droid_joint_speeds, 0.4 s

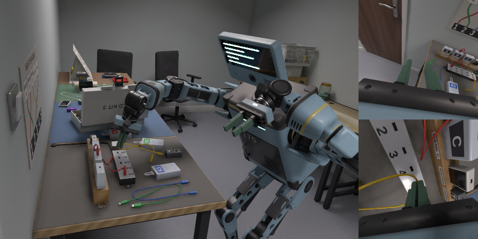R joints 136 24 -103 61 -90 79 -35, 711 -220 77, 27 -10 -96, 91 -29 29, 3. L joints 143 56 -71 128 -116 91 68, 527 236 310, 87 -1 -50, -1 -100 0, 30. Torso joints 322. Base. Camera 1107 817 630, -52 -78 -35, -85 52 9

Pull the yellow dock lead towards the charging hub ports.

[-0.11, -0.12, -0.05, -0.30, -0.18, -0.23, -0.11, 1.00, 0.00, 0.00, 0.00, 0.00, 0.00, 0.00, 0.00, 0.72, 0.000, 0.000, 0.000, 0.000]
